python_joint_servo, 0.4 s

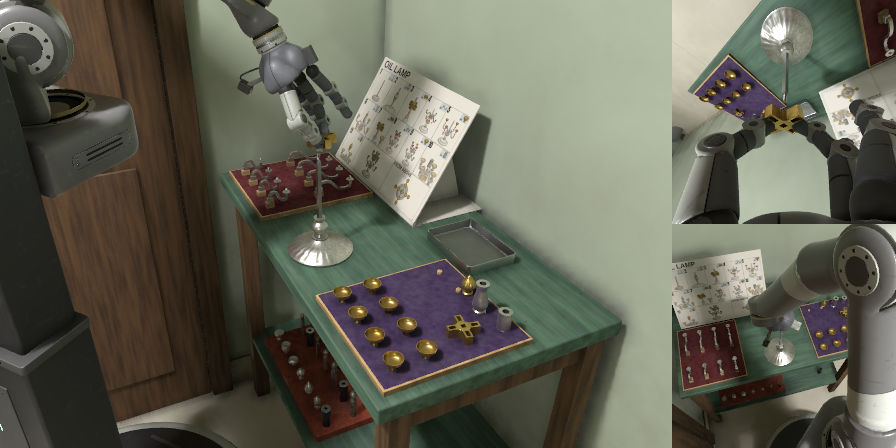R joints 38 22 20 133 -84 37 26, 442 -258 269, 9 -46 -88, 98 19 0, 21, tips 0 -24 175, 30 94 176, 0 20 177, -30 95 176. Torso joints 918. Base. Camera -516 -772 712, 77 38 -51, 44 -90 -1
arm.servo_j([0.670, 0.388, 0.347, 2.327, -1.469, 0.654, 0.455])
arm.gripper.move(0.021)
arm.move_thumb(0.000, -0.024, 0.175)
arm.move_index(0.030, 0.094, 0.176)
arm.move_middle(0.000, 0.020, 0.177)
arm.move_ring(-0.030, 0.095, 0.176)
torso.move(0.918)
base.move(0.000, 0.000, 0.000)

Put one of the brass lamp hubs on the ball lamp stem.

arm.servo_j([0.643, 0.421, 0.340, 2.334, -1.530, 0.659, 0.542])
arm.gripper.move(0.006)
arm.move_thumb(0.000, -0.013, 0.171)
arm.move_middle(0.000, -0.001, 0.168)
arm.move_ring(-0.030, 0.094, 0.177)
